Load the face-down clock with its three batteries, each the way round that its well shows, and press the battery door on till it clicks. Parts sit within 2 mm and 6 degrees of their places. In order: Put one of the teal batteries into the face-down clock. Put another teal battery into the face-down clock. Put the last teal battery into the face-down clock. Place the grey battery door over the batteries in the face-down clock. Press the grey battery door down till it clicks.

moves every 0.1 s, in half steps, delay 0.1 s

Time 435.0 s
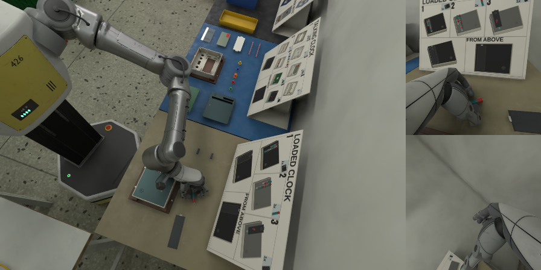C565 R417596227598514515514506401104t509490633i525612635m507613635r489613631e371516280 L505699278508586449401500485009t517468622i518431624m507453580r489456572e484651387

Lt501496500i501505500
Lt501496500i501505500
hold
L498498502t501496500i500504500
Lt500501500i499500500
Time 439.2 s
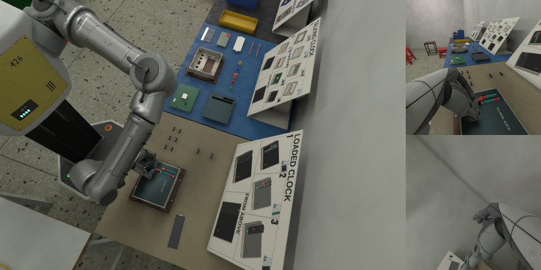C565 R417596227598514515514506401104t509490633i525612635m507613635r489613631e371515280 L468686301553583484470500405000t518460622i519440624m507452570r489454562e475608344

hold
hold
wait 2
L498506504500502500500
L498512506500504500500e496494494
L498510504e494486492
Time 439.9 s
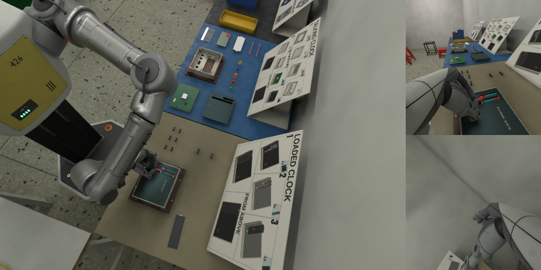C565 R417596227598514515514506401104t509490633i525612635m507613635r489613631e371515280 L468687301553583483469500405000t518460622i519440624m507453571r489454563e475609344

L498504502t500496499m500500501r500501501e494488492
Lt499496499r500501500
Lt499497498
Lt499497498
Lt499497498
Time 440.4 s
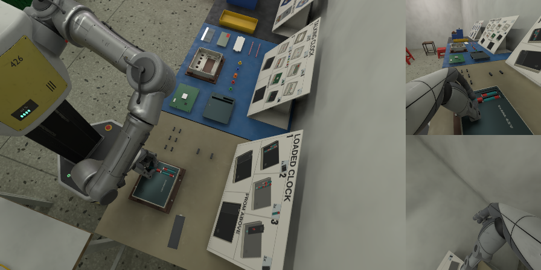C565 R417596227598514515514506401104t509490633i525612635m507613635r489613631e371516281 L468688302553583483469500405000t518460622i519440624m507453572r489455564e474606343

Lt499497499i500502499
L500500502500502500500t500499500i500501500e498492498
L500502502500504500500t500501500i500499500e498488498
Le498490498
Lt500501500i500499500
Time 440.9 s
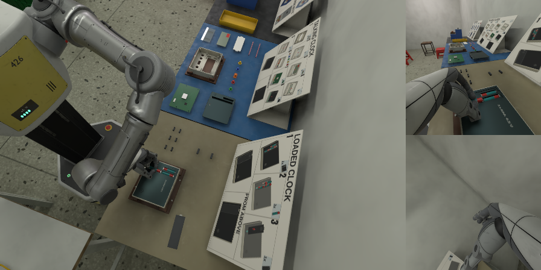C565 R417596227598514515514506401104t509490633i525612635m507613635r489613631e371516281 L468688301552583482467500406000t518461622i519439624m507453572r489455564e474605342

Lt499504500i499496500m500500502r500501503
Lt499507500i499494500
L498496504t498509500i499493500m500500502r500501505
Lt498508500m500500502r500500504e496486496
L500496502t500503501i500497500m500500502r500500504
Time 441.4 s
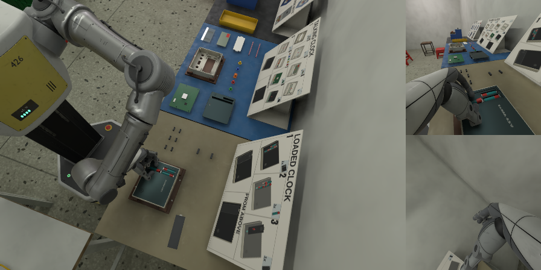C565 R417596227598514515514506401104t509490633i525612635m507613635r489613631e371516281 L468688302552583482467500406010t517469622i518432624m507453574r489457568e474604342

Lt500499500i500499500m500500505
hold
Lt500498500
L500498500498500502500
L504488492490500510500e506474512
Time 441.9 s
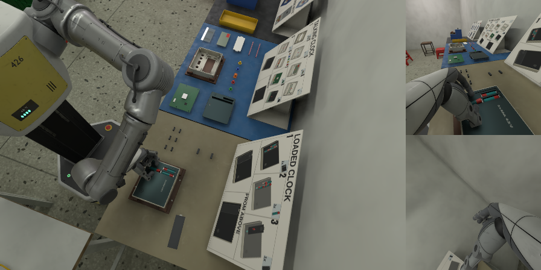C565 R417596227598514515514506401104t509490633i525612635m507613635r489613631e371516281 L468688301552584482467500406011t517469622i518431624m507453579r489456571e473602341

L507480484485500519500m500500501e513458524
L509484482481502521500e519474531
L509496482481502521500e523494535
L504506490489502514500
L496512500
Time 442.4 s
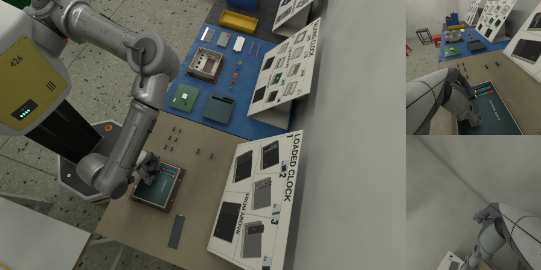C565 R417596227598514515514506401104t509490633i525612635m507613635r489613631e371515280 L470686296538587470468482407010t517468622i518431624m507453580r489456571e477596347

L488514504
L488512506
L492506506
L496504504
Li499497501
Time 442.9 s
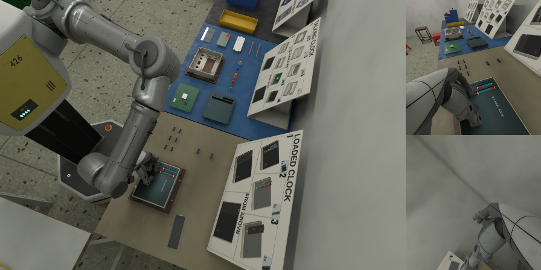C565 R417596227598514515514506401104t509490633i525612635m507613635r489613631e371515280 L468689297537588469467481407009t517468622i519433622m507453580r489456571e477598348

Li499496502
L500500502t500502500i499494502
L500488502t499505500i498489502
L500476500500502500500t499508500i497484502
L506476492500516496500t498510500i498488500
L513482481500532492500t499507500i500496500
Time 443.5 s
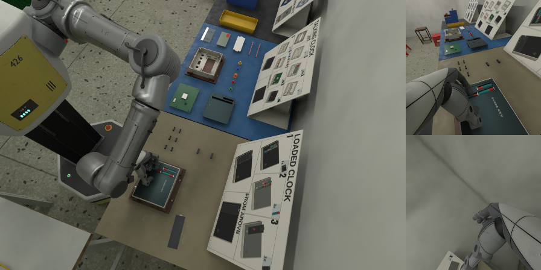C565 R417596227598514515514506401104t509490633i525612635m507613635r489613631e371515280 L468687296537588469467481408019t516473622i517422624m507453580r489456571e477597348

L521488469500542488500i500501499
L528492459500548488500
L530496453500550488500
L534496451498550488500
L534498449496548488500
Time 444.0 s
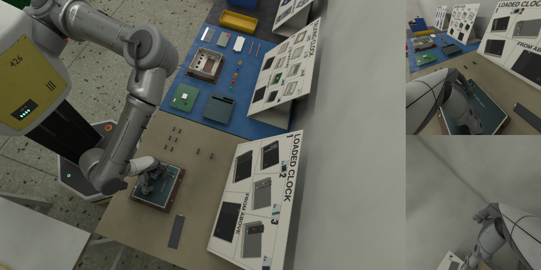C565 R417596227598514515514506401104t509490633i525612635m507613635r489613631e371515280 L474684286530585456433486427028t515480622i516419623m507453580r489456571e476591348

L534500449496548488500
L534502449494550488500
L536502449492550490500
L536504449492550490500
L536506451492550490500
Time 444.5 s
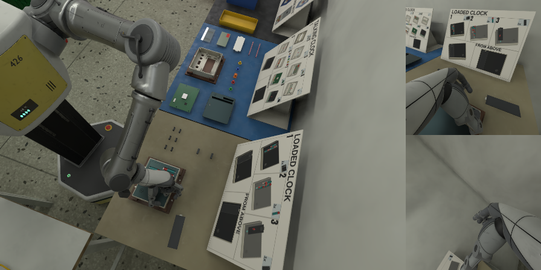C565 R417596227598514515514506401104t509490633i525612635m507613635r489613631e371515280 L483685270514580442406492466028t515480622i516419623m507453580r489456571e477589351

L534510453490548492500
L532512455488548494500
L527512465490542494500e513522516
L519512475490536496500
L512510488492526498500
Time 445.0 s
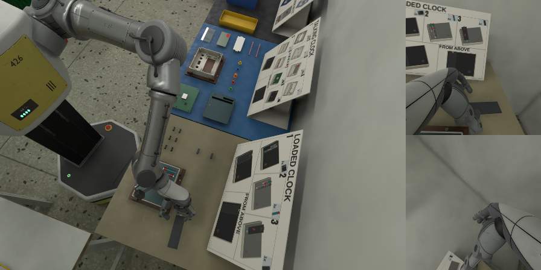C565 R417596227598514515514506401104t509490633i525612635m507613635r489613631e371515280 L491688257492575435401498510028t515480622i516419623m507453580r489456571e481593355

L506508498496514498500
L502504502498506498500
L500500502498502500500
hold
hold
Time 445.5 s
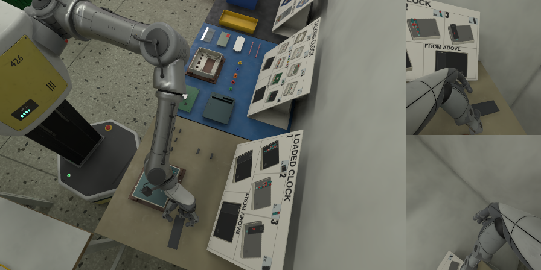C565 R417596227598514515514506401104t509490633i525612635m507613635r489613631e371515280 L493690255484573434403500524028t515480622i516419623m507453580r489456571e483596358

L496504492510500498500
L493508480522500495500
L493508474526500493500
L491512476524500493500
L493518480522500493500
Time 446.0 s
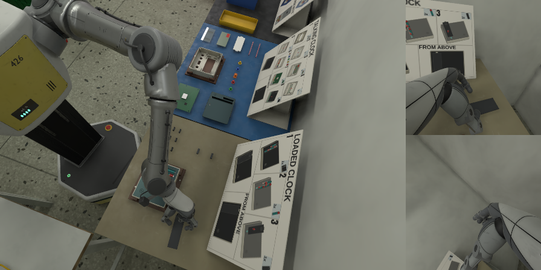C565 R417596227598514515514506401104t509490633i525612635m507613635r489613631e371515280 L492692251486581444403500524028t515480622i516419623m507453580r489456571e476592348

L495524484518500495500
L498524492512500498500e489528480
L498518500506500498500e504530498
L498510504
L498502502
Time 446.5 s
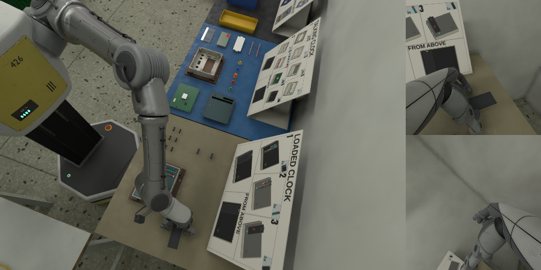C565 R417596227598514515514506401104t509490633i525612635m507613635r489613631e371516281 L491699248489589456403500524028t515480622i516419623m507453580r489456571e470595339

hold
hold
hold
hold
L498500504t500496500i500503500e506512504
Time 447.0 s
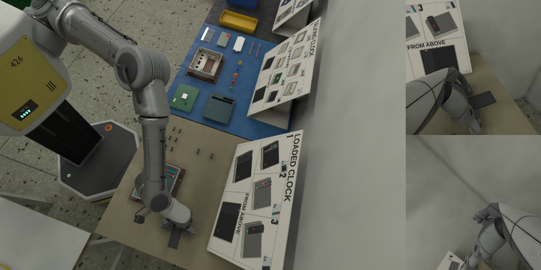C565 R417596227598514515514506401104t509490633i525612635m507613635r489613631e371516281 L491699248489589456403500524028t515480622i516419623m507453580r489456571e470596339

L498504502t501495500i501505500e508518506
Le506516506
Lt501496500i501504500
Lt500496500i500504500
Li500504501
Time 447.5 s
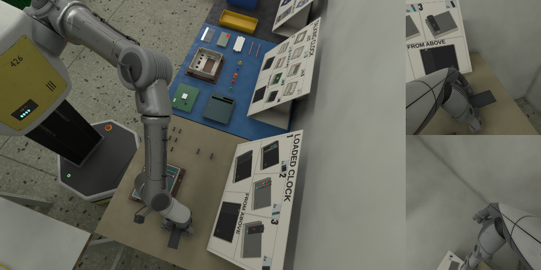C565 R417596227598514515514506401104t509490633i525612635m507613635r489613631e371516280 L491700248489589456403500524020t516475622i518425623m507453580r489456571e472597340

Lt500496501i500504501
Lt501496501i501504501
Lt501496500i501505500
Lt500498500i500503499
Lt500495498i500506497m500500497r500500498
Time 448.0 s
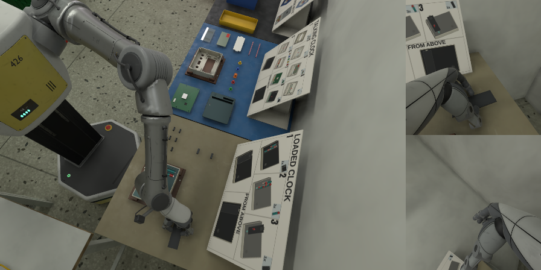C565 R417596227598514515514506401104t509490633i525612635m507613635r489613631e371516280 L491699248489589455403500523015t516472623i518428625m507453580r489456571e472597340

L498502502r500500497
L498494502t500493498i501507497m500500496r500500497
L498486504i501507498m500500497r500500497e506500508
L498480502t501494499i501506498m500500497r500500497e506498508
L498478504t501496500i501504499m500500497r500500497e504494506
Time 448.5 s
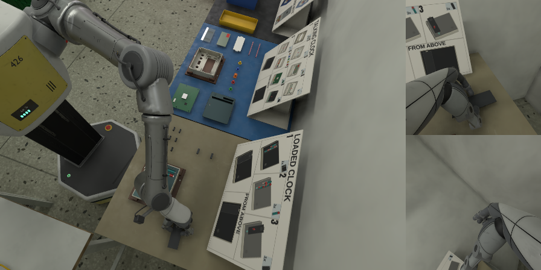C565 R417596227598514515514506401104t509490633i525612635m507613635r489613631e371515280 L491698248489589456403500524016t516472622i518428624m507453575r489456567e472597341

L498478502m500500497r500499498
L498480502
hold
hold
Lm500500501r500500501
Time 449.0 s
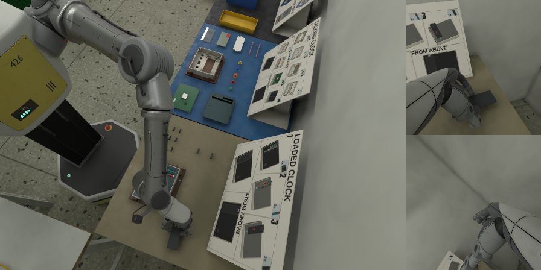C565 R417596227598514515514506401104t509490633i525612635m507613635r489613631e371515280 L491694248489589456403500524016t516472623i518428624m507453572r489455564e473594342

hold
L500494504500498500500
L498472506500492500500
L496448510500482500500
L491442520500460500500
L485448531500436502500
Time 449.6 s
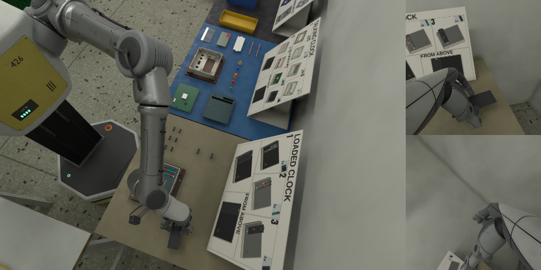C565 R417596227598514515514506401104t509490633i525612635m507613635r489613631e371515280 L491687249494589454401500513016t516472623i518428624m507453573r489455565e472590343

L482464541500424500500t501495498i500505498r500500499e463478463
L480478551502422500500t501494498m500499499r500499498e460488460
L476492559502422500500i501506498m500499498e469508463
L475498567502422502500t501493498i501507498m500500497r500499498e477518469
L475500573500422504500m500500497r499499498
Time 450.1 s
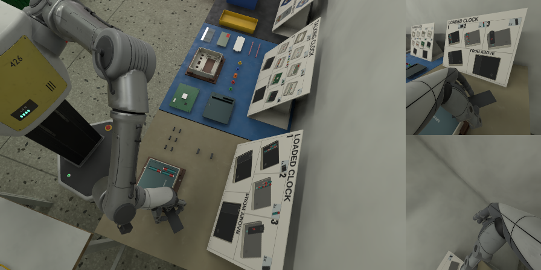C565 R417596227598514515514506401104t509490633i525612635m507613635r489613631e371515280 L487680262524589461416499446016t516472622i518428624m507452571r489455563e464584335

L475500575498422508500m500499497r499499498
L475500575496424510500
L477500575494424512500
L479500573490422512500
L479500571488424512500
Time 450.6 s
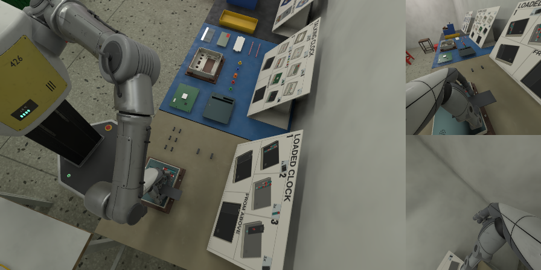C565 R417596227598514515514506401104t509490633i525612635m507613635r489613631e371515280 L481680283539590480473490404016t516472622i517428624m507451568r488453561e466588336

L481500565486424511500
L482500559486424507500
L486500551488422504500
L488498539488422502500
L491500524492422502500
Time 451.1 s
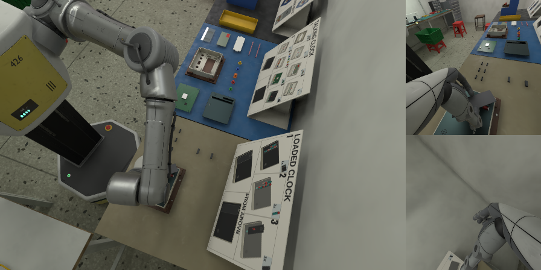C565 R417596227598514515514506401104t509490633i525612635m507613635r489613631e371515280 L476680298542591497543478412016t516472622i517428624m507451568r488453561e476592347

L497500514496422502500
L500500506500422500500
L500500502500422500500e513526516
L500500500500424500500
L502500502500424502500
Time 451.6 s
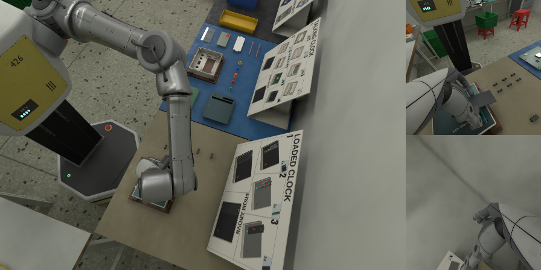C565 R417596227598514515514506401104t509490633i525612635m507613635r489613631e371515280 L475680302534591525590476464016t516472622i517428624m507451568r488453561e481598354

L504500502500422506500
L504500502502424510500
L504504502503424514500
L504508502503424516500
L504510504501424518500
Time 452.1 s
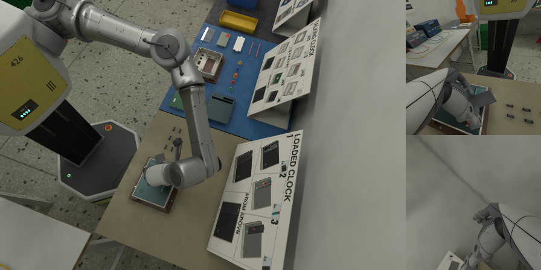C565 R417596227598514515514506401104t509490633i525612635m507613635r489613631e371515280 L475681302502591542593483533016t516472622i517428624m507451568r488453561e486605364

L504512504497426520500
L504514506493424518500e525528587
L504514506493426514500
L502510508492438510500
L500508506494452506500
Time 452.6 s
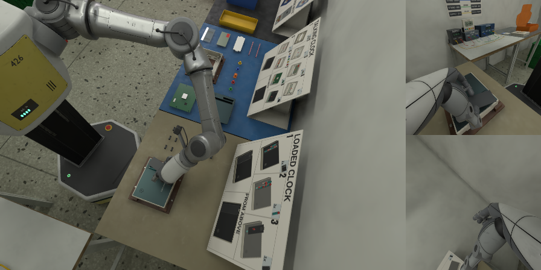C565 R417596227598514515514506401104t509490633i525612635m507613635r489613631e371515280 L475684302463589527553497585016t516472622i517428624m507451568r488453561e492612385

L500504504496468504500
L500502502496482502500
L498502500t501495499r500500499
Lt501496499i501505498m500501501r501501500
L498500502500498500500t501497499i501504498m500501503r501501502
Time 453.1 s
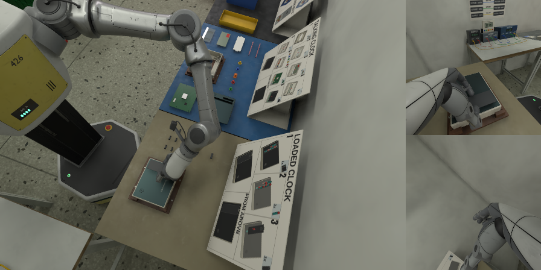C565 R418596227598514515514506401104t509490633i525612635m507613635r489613631e371515280 L475685302456588516534500594016t516472622i518428624m507451568r489453561e493613396

L498498502m500501504r500501503
Lr500501503
hold
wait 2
L496506500
L496512498m500500501r500500501
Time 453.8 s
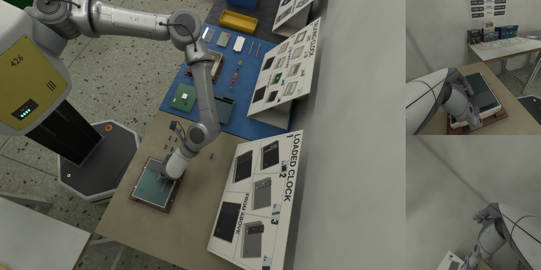C565 R418596227598514515514506401104t509490633i525612635m507613635r489613631e371515280 L475685302456588516533500594016t516473622i518428624m507452572r489455564e493613396

L496510500
L498504500
hold
hold
L498502502i500503499
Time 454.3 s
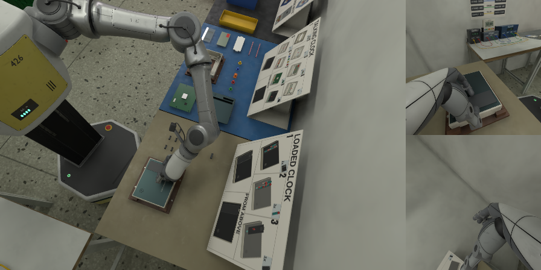C565 R418596227598514515514506401104t509490633i525612635m507613635r489613631e371515280 L474688301456588516533500594016t516473622i518428624m507452573r489455565e493615395

L498504502500500498500t500499500i500501500
Lt500501500i500499500
hold
Lt500502500i500499500
Li500498500
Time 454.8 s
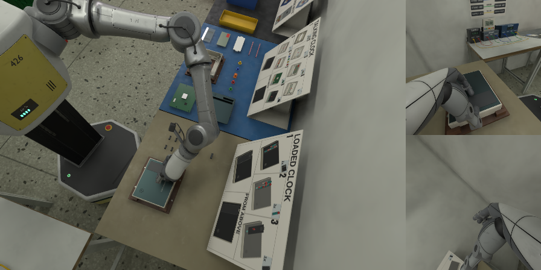C565 R417596227598514515514506401104t509490633i525612635m507613635r489613631e371515280 L474688301456589516533500594016t516473622i518428624m507452573r489455565e493615395

L500498500t499505500i499496500
L498496500t499508501i499491500m500500502r500501502
L498496502t499508501i499491500m500500504r500501504
L498496502t499506500i499496500m500500505r500501504
Li500501500m500500504r500500503
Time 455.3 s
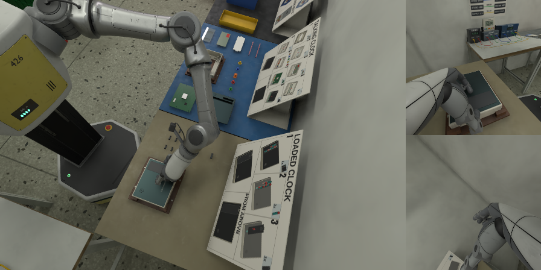C565 R418596227598514515514506401104t509490633i525612635m507613635r489613631e371515280 L474688301456589516533500594029t515480622i517418624m507453576r489456568e493615395

Lt500501500m500500503r500500502
L500498502t500497500
L503490514508500496500t501496500r500500501
L507484524518500491500
L507488528520500491500
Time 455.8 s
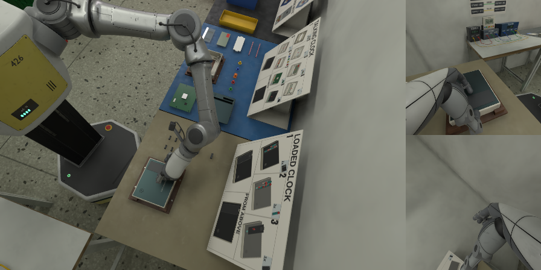C565 R418596227598514515514506401104t509490633i525612635m507613635r489613631e371515280 L475687303458589519533495594027t515480622i517420624m507453580r489456571e493613395

L507496528520500491500
L505504518
L500508504504502498500
L498510502
L498508502
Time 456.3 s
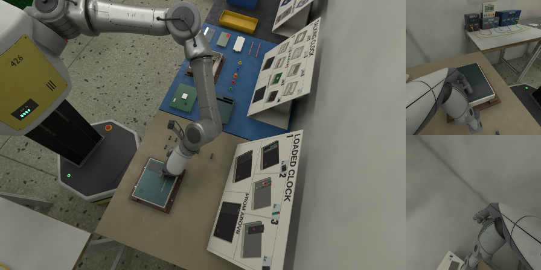C565 R418596227598514515514506401104t509490633i525612635m507613635r489613631e371515280 L477687308463588529533483593026t515479622i517421623m507453580r489456571e493606394

L498508502
hold
Li499498502
Li499497502
L498502504t500502500i498494502
L498492504t499506503i498489505
